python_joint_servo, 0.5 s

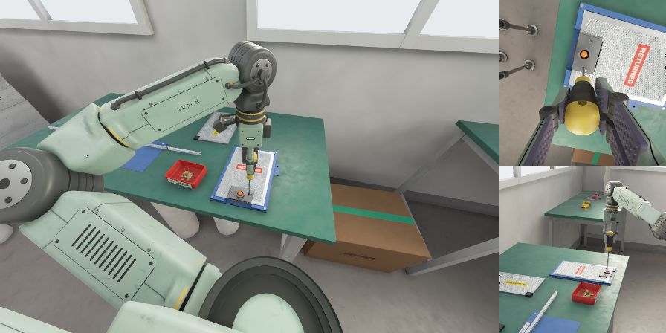R joints -82 106 62 123 -119 -103 28, 557 94 189, 0 1 -100, 97 23 0, 31. Torso joints 561. Base. Head 13 47. Camera 234 18 530, 67 16 -73, 23 -97 0
arm.servo_j([-1.427, 1.857, 1.080, 2.147, -2.083, -1.803, 0.492])
arm.gripper.move(0.031)
torso.move(0.561)
base.move(0.000, 0.000, 0.000)
head.move(0.231, 0.818)

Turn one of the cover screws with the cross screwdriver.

arm.servo_j([-1.444, 1.856, 1.081, 2.151, -2.088, -1.799, 1.636])
arm.gripper.move(0.022)
